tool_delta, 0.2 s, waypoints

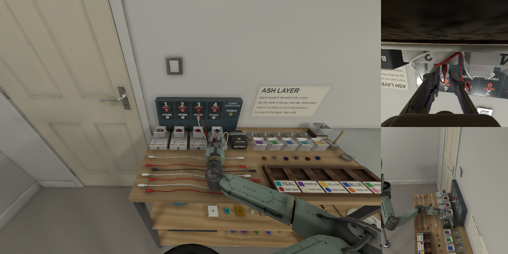R 131 481 539, 15 5 99, -99 1 15, 21. Base. Camera 1343, 0 59 81, 100 0 0

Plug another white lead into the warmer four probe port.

R472505467500511504497 B500500500
